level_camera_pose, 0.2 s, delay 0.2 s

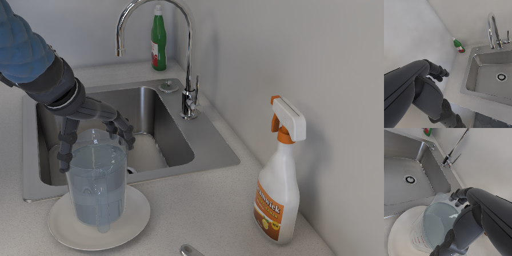R -169 435 646, -3 100 -4, 59 5 81, 96, tips 17 -12 121, 30 114 118, 6 115 121, -18 109 120. L -517 132 920, 0 100 0, -44 0 -90, 96, tips 17 13 122, 29 -106 123, 6 -107 125, -18 -107 121. Camera 772, 2 51 86, 100 -3 0
R458609412497600496559505581096t500500500i500500500m500500500r500500500 L371533480500600500456500410096t500500500i500500500m500500500r500500500

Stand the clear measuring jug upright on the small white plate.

R457613412497600496559505581095t500533503i500478506m500480503r499497501
